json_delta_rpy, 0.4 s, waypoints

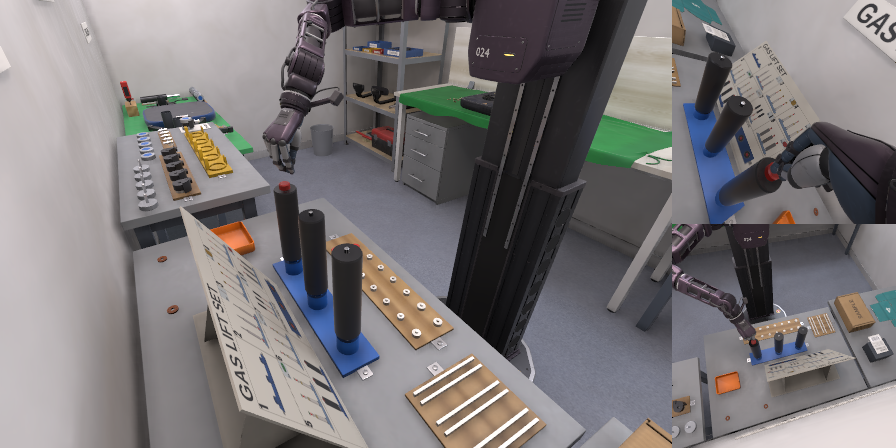R 536 -134 272, 0 0 -100, 88 47 0, 0, tips 13 44 101, 19 40 104, 5 40 103, -8 36 49, -19 34 44. Base. Camera 784 490 561, -42 -73 -54, -86 51 -2

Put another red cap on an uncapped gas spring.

{"arm": {"position": {"x": -79.9, "y": -4.7, "z": -21.9}, "rotation": {"roll": 0.0, "pitch": -0.1, "yaw": 0.0}, "grip": 0.39, "thumb": {"thumb_x": 0.0, "thumb_y": -27.4, "thumb_z": 3.0}, "index": {"index_x": 1.5, "index_y": 22.9, "index_z": 0.5}, "middle": {"middle_x": 0.4, "middle_y": 23.2, "middle_z": 1.9}, "ring": {"ring_x": 0.1, "ring_y": -1.4, "ring_z": 5.0}, "little": {"little_x": 0.7, "little_y": -1.5, "little_z": 6.2}}, "base": {"forward": 0.0, "left": 0.1, "turn_left": 0.0}}
